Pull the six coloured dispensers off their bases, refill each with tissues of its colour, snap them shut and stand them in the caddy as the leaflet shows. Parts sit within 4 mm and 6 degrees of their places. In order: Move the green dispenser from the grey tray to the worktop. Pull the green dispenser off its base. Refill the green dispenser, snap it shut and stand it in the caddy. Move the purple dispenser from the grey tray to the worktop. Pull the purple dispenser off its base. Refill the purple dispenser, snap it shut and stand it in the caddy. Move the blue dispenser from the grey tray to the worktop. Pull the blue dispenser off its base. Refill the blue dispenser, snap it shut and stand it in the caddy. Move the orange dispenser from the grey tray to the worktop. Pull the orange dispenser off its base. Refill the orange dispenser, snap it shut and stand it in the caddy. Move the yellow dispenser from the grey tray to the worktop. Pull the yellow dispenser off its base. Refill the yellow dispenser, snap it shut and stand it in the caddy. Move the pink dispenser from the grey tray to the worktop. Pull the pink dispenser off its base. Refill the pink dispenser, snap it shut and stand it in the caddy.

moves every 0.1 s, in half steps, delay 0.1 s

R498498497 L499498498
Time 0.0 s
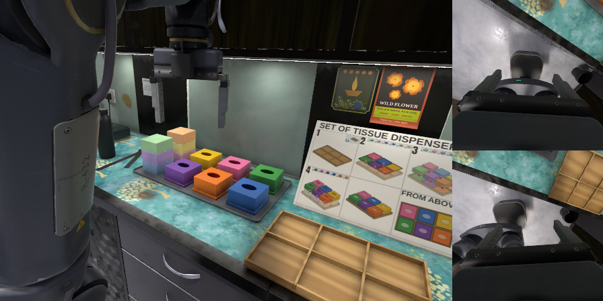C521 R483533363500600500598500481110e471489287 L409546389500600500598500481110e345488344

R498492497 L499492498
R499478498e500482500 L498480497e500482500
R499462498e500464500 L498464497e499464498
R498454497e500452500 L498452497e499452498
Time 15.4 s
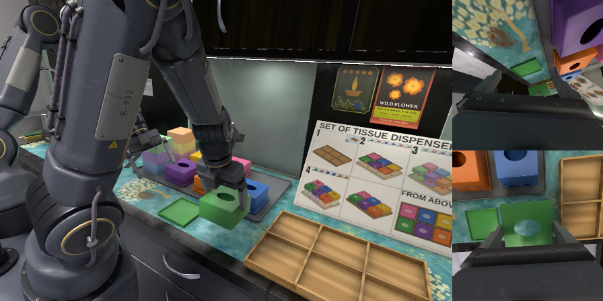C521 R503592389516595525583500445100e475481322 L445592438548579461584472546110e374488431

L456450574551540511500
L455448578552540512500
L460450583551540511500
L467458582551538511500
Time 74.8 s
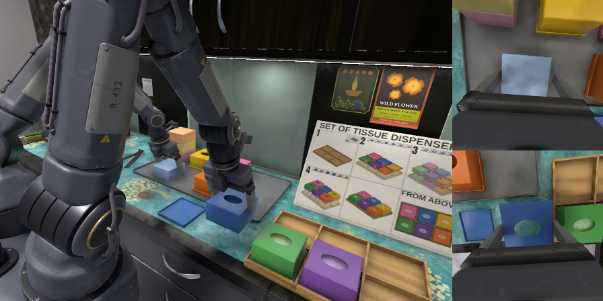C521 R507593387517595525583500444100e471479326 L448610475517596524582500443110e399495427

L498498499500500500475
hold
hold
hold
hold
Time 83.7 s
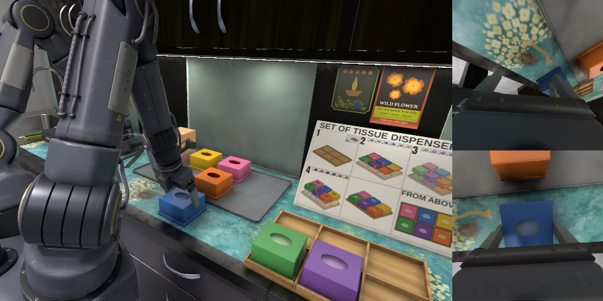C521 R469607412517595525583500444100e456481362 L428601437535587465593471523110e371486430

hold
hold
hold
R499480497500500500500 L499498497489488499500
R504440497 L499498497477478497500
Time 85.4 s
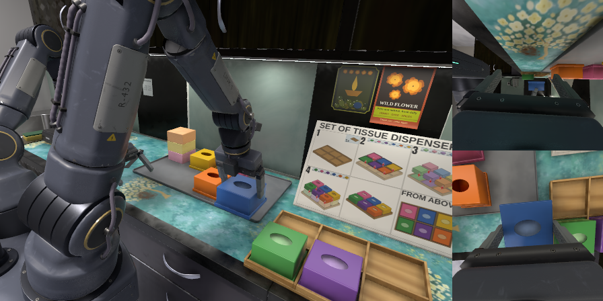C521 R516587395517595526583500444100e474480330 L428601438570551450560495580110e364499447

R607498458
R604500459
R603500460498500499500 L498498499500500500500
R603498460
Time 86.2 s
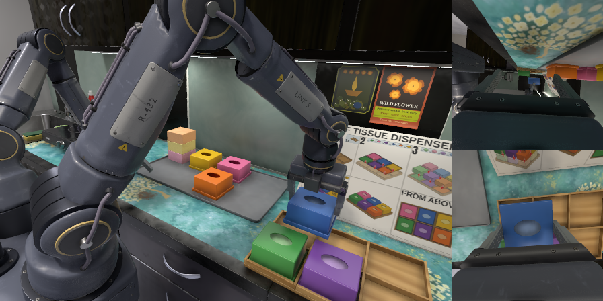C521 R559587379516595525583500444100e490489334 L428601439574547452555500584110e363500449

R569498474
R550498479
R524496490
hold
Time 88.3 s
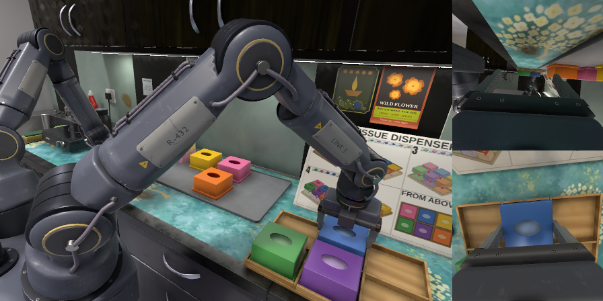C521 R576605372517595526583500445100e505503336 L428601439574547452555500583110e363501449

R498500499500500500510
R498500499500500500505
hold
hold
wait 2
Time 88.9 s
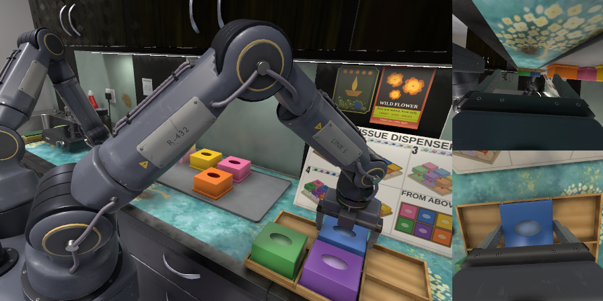C521 R576605372517595526583500445105e505503337 L428601439574547452555500583110e363501449

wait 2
R498470499
R493444505
R468438526500502500500
R439456549500502500505
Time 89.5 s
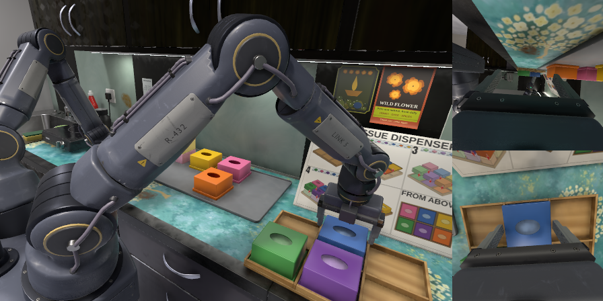C521 R575600373517595526583500445105e503500336 L428601439574547452555500583110e363501449

R422476569
R413490578
R407500579
R408502578499502502500
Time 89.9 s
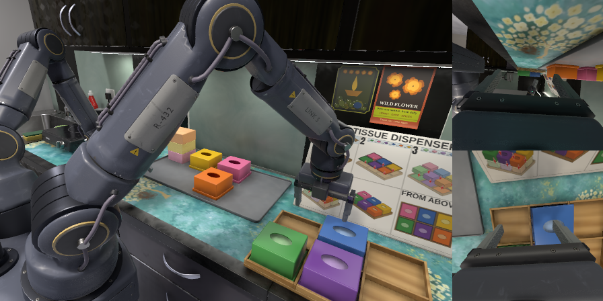C521 R561594386518595526583500444110e495493339 L428601439574547452555500583110e363501449

R411500577
R409500580
R408502578
R407502579
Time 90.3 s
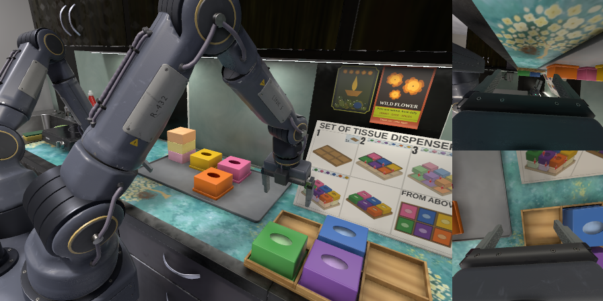C521 R543594402517595525582500443110e488489346 L428601439574547451555500583110e363501449

R411500577e458492557
R411500577e454494559
R410500579500502500500e453498558
R410502579e453502557
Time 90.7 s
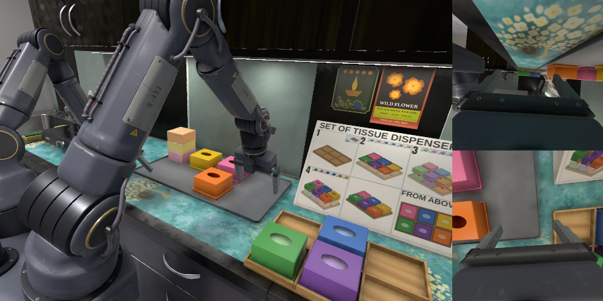C521 R525595418517595525582500443110e479487356 L428601439574547451555500583110e363500449

R407502579e451506558
R412500575e452508556
R415500573500500500500e453510554
R420500568
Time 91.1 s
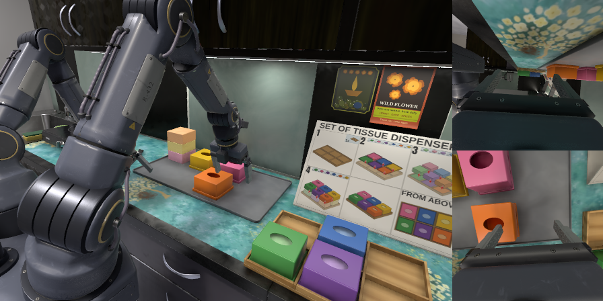C521 R507595434518595524581500442110e469487368 L427601439574547452555500583110e363500449

R437502554
R455500537499500502500
R477500517
R493498505
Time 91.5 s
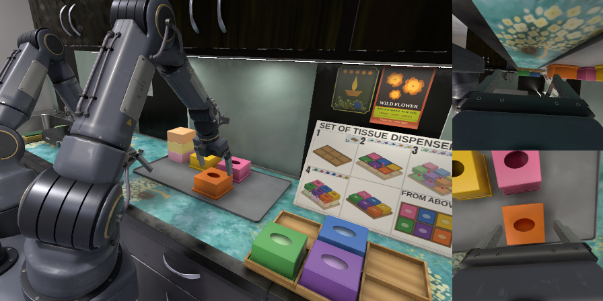C521 R493596446518596524581500442110e461489376 L427601439574547451555500583110e363500449

hold
hold
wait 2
R502498496
hold
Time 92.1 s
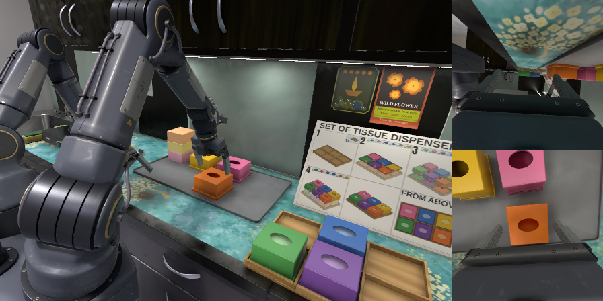C521 R492596447517596524581500442110e460490376 L427601439574547451555500583110e363500449

hold
R499500497
hold
R499502497
R499522497
R499542497
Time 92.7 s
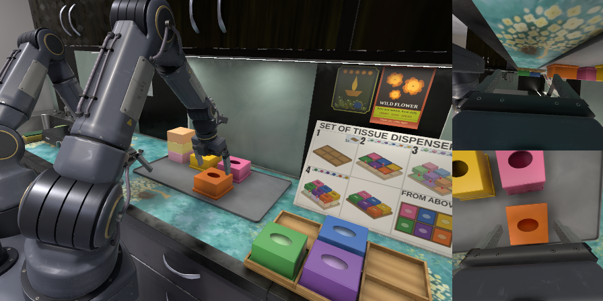C521 R492596447517596524581500442110e461490376 L427601439574547451555500583110e363500449

R501550498
R501542498
R499524497
hold
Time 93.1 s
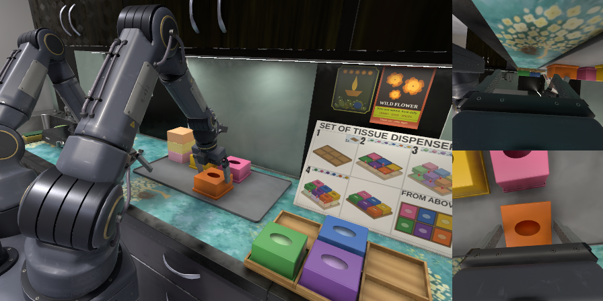C521 R493605447517596524581500442110e462493381 L427601439574547451555500584110e363500449

hold
R501498498501500498476
R501498498
hold
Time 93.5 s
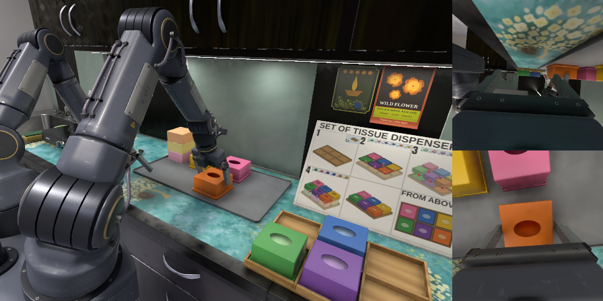C521 R493606447518596524581500442110e461494382 L427601439574547451555500583110e363500449

hold
hold
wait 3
R494478490
R486458476500498500500
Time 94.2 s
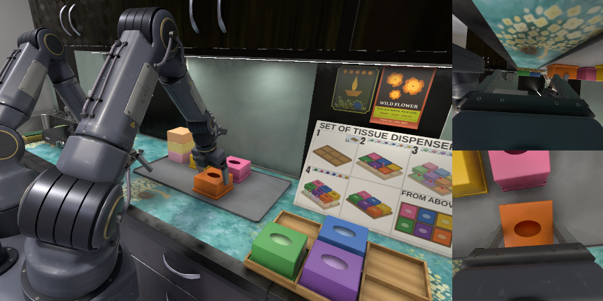C521 R493606447518595524581499442100e461494382 L427601439574547451555500583110e363500449

R467458448
R450474423500498500500 L503500495
R440486409 L521504482
R438490405500498500500 L545512467
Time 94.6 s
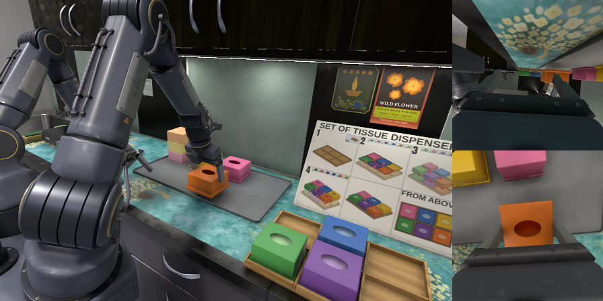C521 R487599438517595524582500443100e457487372 L428601439574547451555500583110e363500449

R440496404 L570518451
R442504410 L585522444
R453522427497498501500 L587522440
R467538448 L583522443e561530508
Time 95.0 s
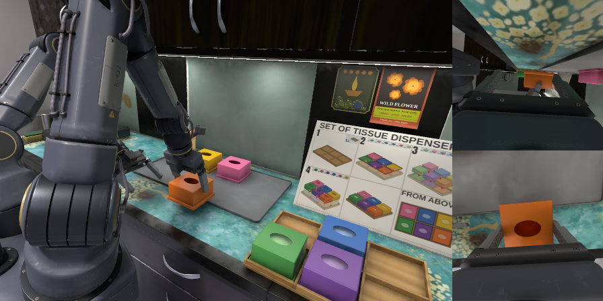C521 R474599419517595525583500444100e450479360 L440605431574547451555500583110e370504451

R483542473500498500500 L565518455
R492534489 L547512468
R497518496 L522504485
hold
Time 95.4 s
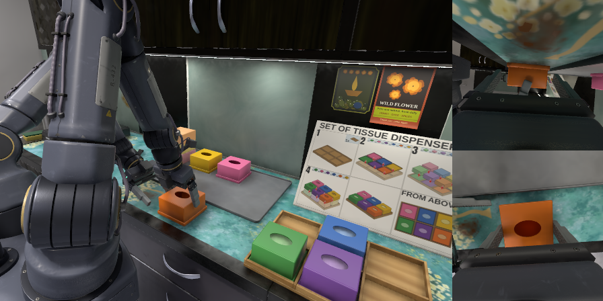C521 R470606412517595525583500445100e446481363 L454609421573547451555500583110e381509452

hold
hold
L521502486
L544506474500502500500
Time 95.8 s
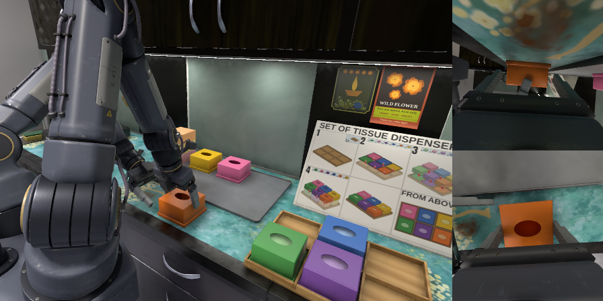C521 R470607412517595525583500445100e446481364 L455609421574547452555500584110e381509453

L549508468
L539506473
L521504482
L507500492
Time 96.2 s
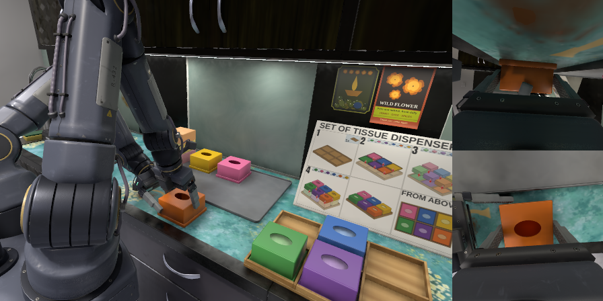C521 R470607412517595525583500445100e446481364 L464611415573547451556500583110e387512452

hold
L498498499500500500493
hold
hold
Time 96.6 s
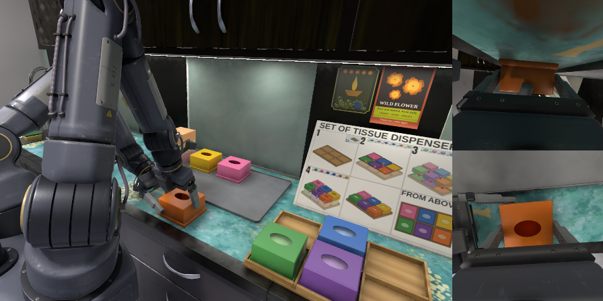C521 R470607412517595525583500445100e446481364 L464611415573547451556500583110e388513452

hold
hold
L501504498
L501508498
L500510500
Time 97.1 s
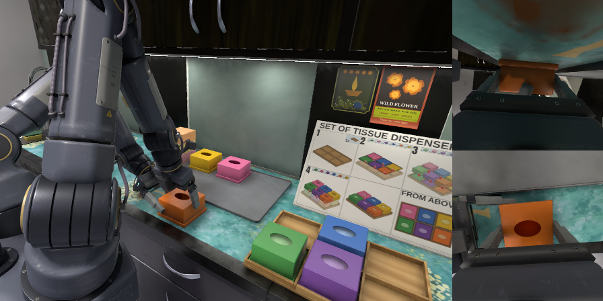C521 R470607412517595525583500445100e446481364 L465611415573547451556500583103e388513453

L498510499
R501494498
R501484498500500500500 L498504499500500500500
R498470499
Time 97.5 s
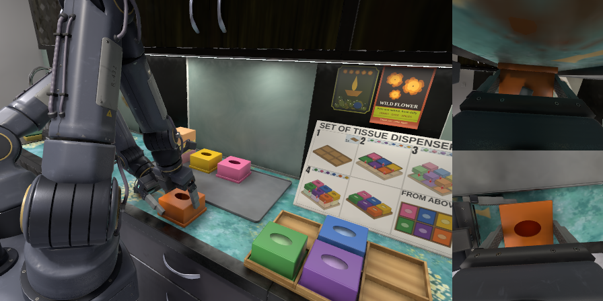C521 R470607412517595525583499445100e446481364 L465612415573547451556500583103e389515453

R498466499
R498474499
hold
hold
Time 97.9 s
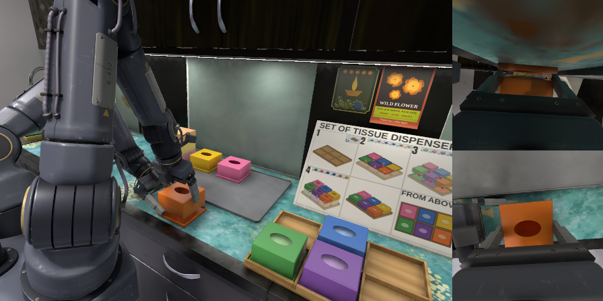C521 R470602412517595525583499444100e446479358 L465612415573546450556500583103e389515454

hold
R501498498
R502494496 L497500501
R516476488 L484482509
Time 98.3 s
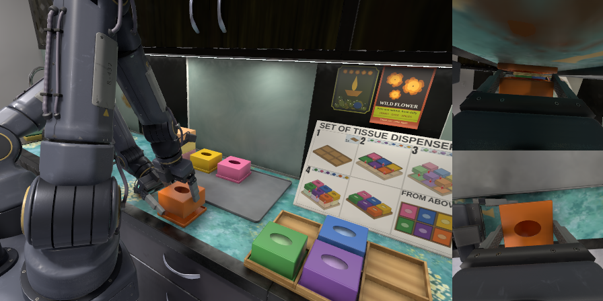C521 R470601412517595524583499445100e447479358 L465612415573546450556500583103e389515454

R534460475 L468460521504502502507
R562462456 L458446548519512503500
R584478441 L458448573535524507500
R600490433 L462450591546532511500
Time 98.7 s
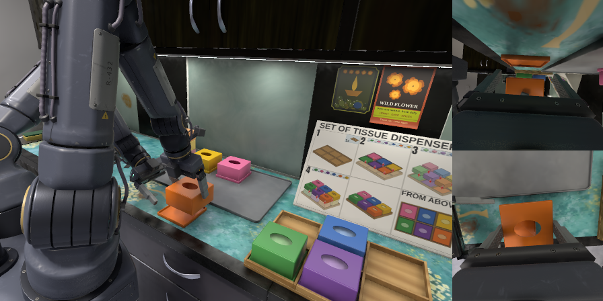C521 R479595406517595525583500445100e452476348 L458605422570552451560494580110e383507450

R600494433 L464454596552534512500
R594492435 L463454603555536512500
R584492441 L463454603555538512500
R568494455 L462452604556538514500
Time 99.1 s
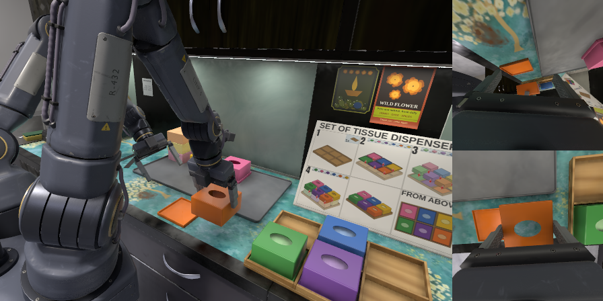C521 R498594393516595525583500445100e464477336 L451595442554573458578475558110e379493438

R548496469 L464450605556538514500
R523496483 L467450607552536512500
L470452611552534510500e506488480
R498498499 L477458610552534510500
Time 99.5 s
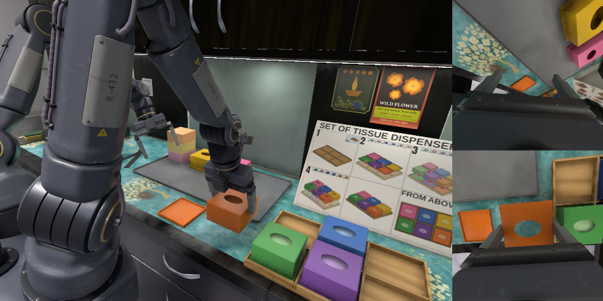C521 R507593387517595525583500445100e468478331 L444586463539589477591467524110e378488430

L487462609553536511500
L499472602554536513500
L513480598554536513500
L529488602555536512500
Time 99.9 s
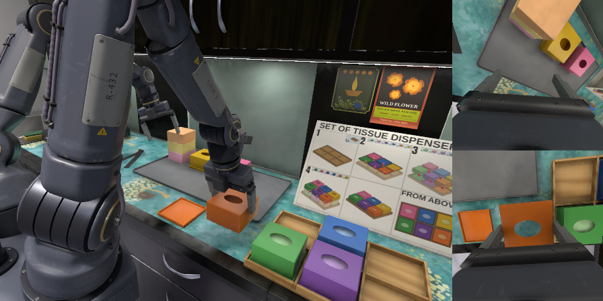C521 R507593387517595524583499445100e468478331 L442579485529596503595471489110e380487429

L539492609555536512500
L544494608553536511500
L540494599547532510500
L533494577539526507500
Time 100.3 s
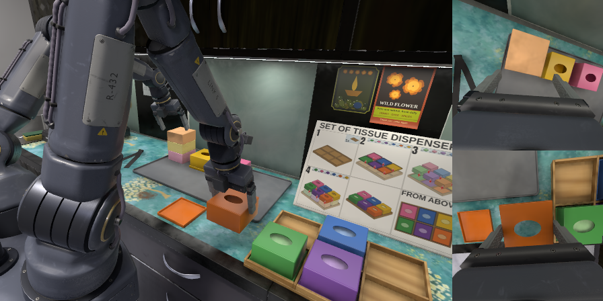C521 R507593387517595525583499445100e468478331 L450577507526591531590489457110e389492431

L523494554529518504500
L511496526
hold
hold
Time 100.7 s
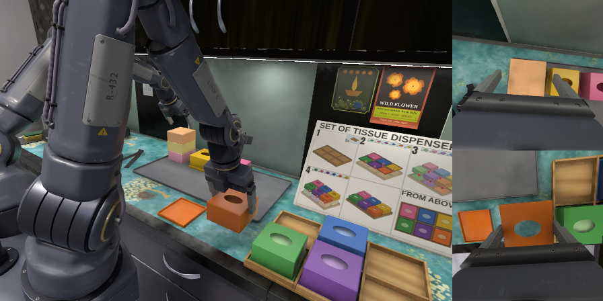C521 R507593387517595525583500445100e468478331 L454576517527586543585500447110e394496434

hold
hold
hold
R497498501
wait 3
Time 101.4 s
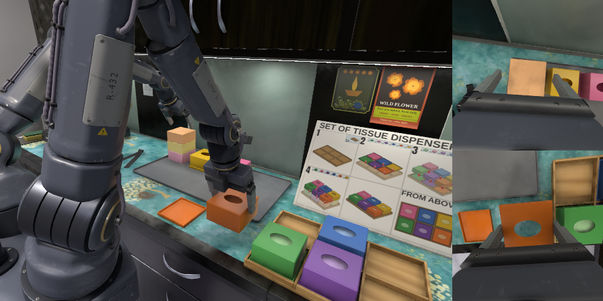C521 R507593388517595525583499445100e468478331 L454576517527586543585500447110e394496434

L500524500
L500546500502502501500
L500558500
L500544500
L498526499
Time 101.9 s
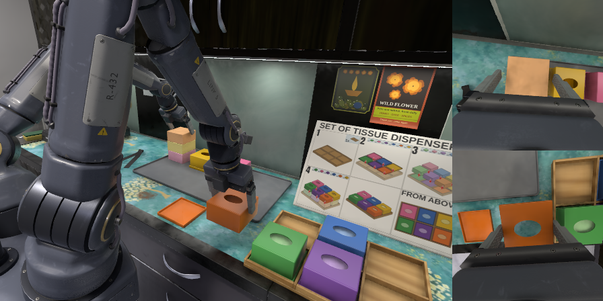C521 R507593388517595525583500445100e468478331 L454584517527586544585500447110e396499435

L496508498
hold
L498498499501500498475
hold
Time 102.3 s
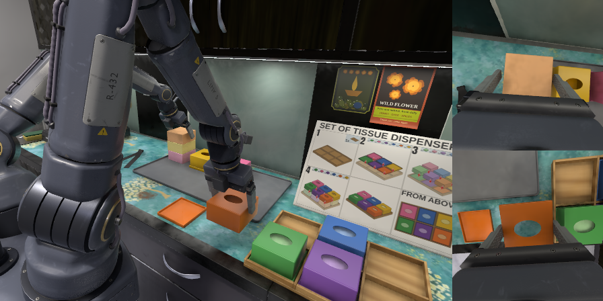C521 R507593388517595525583500445100e468478331 L454587517527586544585500447110e396500436

hold
hold
hold
hold
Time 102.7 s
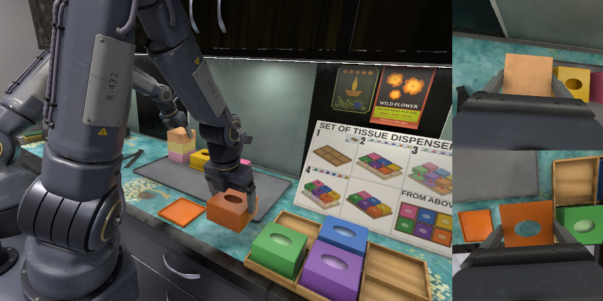C521 R507593388517595525583500445100e468478331 L454588517528585544585500447090e396500436

hold
hold
hold
L495482484
L492470464
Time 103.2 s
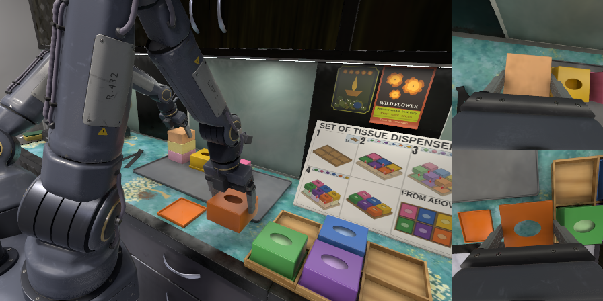C521 R507593388517595525583500445100e468478331 L454587517528585544585500447086e396500436

L488472430500500500500
L484488403
L484496387
L484500387499502502500
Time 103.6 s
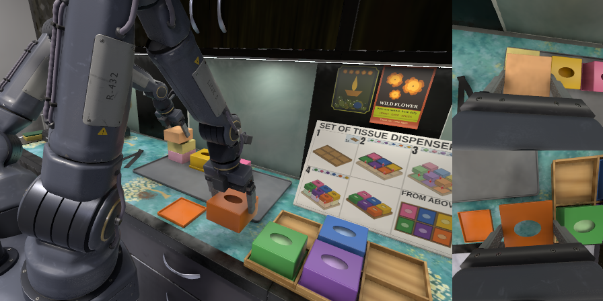C521 R507593388517595524583499445100e468478331 L452583505528586544585500447086e394492427

L489506390
L497512387
L506516387
L511520390
